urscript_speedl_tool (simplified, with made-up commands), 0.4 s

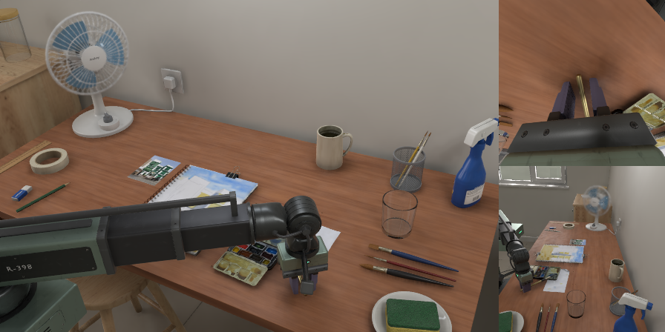R 61 827 768, 0 100 0, -98 0 -19, 27. Camera 839, -4 56 83, 100 6 0

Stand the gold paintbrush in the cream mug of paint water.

speedl(in_tool([0.000, 0.000, 0.000, 0.00, 0.00, 0.00]), a=5)
rq_move(192)
